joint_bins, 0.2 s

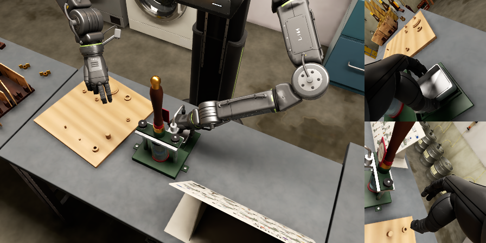R joints 108 50 -123 117 68 -35 40, 498 -128 271, 0 0 -100, 77 64 0, 49, tips 13 8 105, 20 70 106, 6 70 105, -9 33 56, -18 33 50. L joints 55 42 -100 99 81 -31 -40, 377 68 39, 0 0 -100, 0 100 0, 50, tips 12 -7 105, 20 -70 105, 5 -70 105, -8 -36 47, -18 -35 42. Torso joints 806. Base. Camera 964 340 985, -53 -25 -81, -45 89 2

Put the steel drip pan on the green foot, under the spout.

128 128 128 128 128 128 128 156 128 128 128 128 128 128 128 128 128 128 128 128 128 128 128 128 127 128 127 129 128 127 112 128 128 128 128 128 128 128 128 128 128 128 128 128 128 128 128 128 128 128
